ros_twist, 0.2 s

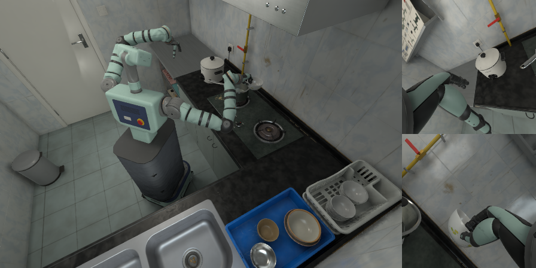R 469 -575 302, 36 -30 -88, 69 -56 47, 0, tips 13 34 104, 17 45 105, 4 44 106. L 532 -24 401, 0 0 -100, -100 0 0, 81, tips 13 10 103, 18 -89 104, 3 -90 105. Base. Camera -618 -709 1061, 58 27 -77, 37 -93 -5

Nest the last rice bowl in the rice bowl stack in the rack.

right_twist: {linear: {x: -0.002, y: -0.002, z: 0.000}, angular: {x: 0.00, y: 0.00, z: 0.00}}
right_gripper: {position: 0.000}
right_thumb: {thumb_x: 0.000, thumb_y: 0.000, thumb_z: 0.000}
right_index: {index_x: 0.000, index_y: 0.000, index_z: 0.000}
right_middle: {middle_x: 0.000, middle_y: 0.000, middle_z: 0.000}
left_twist: {linear: {x: -0.002, y: -0.003, z: 0.001}, angular: {x: 0.00, y: 0.00, z: 0.00}}
left_gripper: {position: 0.081}
left_thumb: {thumb_x: 0.000, thumb_y: 0.000, thumb_z: 0.000}
left_index: {index_x: 0.000, index_y: 0.000, index_z: 0.000}
left_middle: {middle_x: 0.000, middle_y: 0.000, middle_z: 0.000}
cmd_vel: {linear: {x: 0.065, y: -0.256}, angular: {z: -0.62}}
